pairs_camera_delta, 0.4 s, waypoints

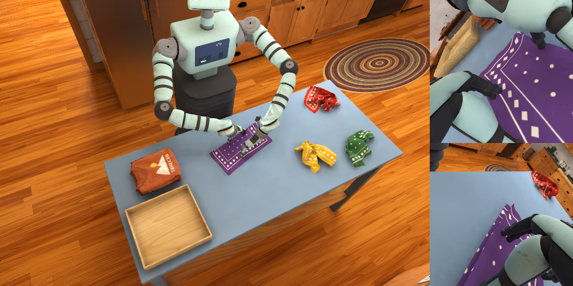R 111 -30 1518, -2 56 83, 79 -51 36, 81, tips 13 -10 103, 18 88 105, 3 88 105. L 172 38 1473, -4 57 82, 79 -48 37, 81, tips 12 10 103, 18 -87 105, 3 -88 105. Base. Camera 2098, 3 -57 -82

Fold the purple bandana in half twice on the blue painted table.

R: position x=+1 y=+8 z=+12 rotation rx=-0.3 ry=-0.7 rz=-0.8 thumb thumb_x=+0 thumb_y=+0 thumb_z=+0 index index_x=+0 index_y=+0 index_z=+0 middle middle_x=+0 middle_y=+0 middle_z=+0 | L: position x=+0 y=+8 z=+13 rotation rx=+0.1 ry=-0.7 rz=-0.9 thumb thumb_x=+0 thumb_y=+0 thumb_z=+0 index index_x=+0 index_y=-1 index_z=+0 middle middle_x=+0 middle_y=+0 middle_z=+0 | base forward=+0 left=+0 turn_left=+0.0
